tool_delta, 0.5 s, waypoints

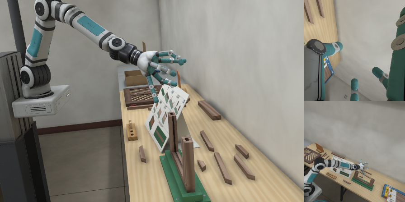R 67 236 1163, 84 41 -35, 10 -76 -64, 85, tips 0 -51 147, 112 -36 130, 29 41 146, -30 41 146, -113 -37 129. Base. Camera 644, -2 27 96, 100 8 0

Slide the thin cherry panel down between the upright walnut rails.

R501500500500500500501t500499499i501500499m500500500r499500500l500500500 B504597501
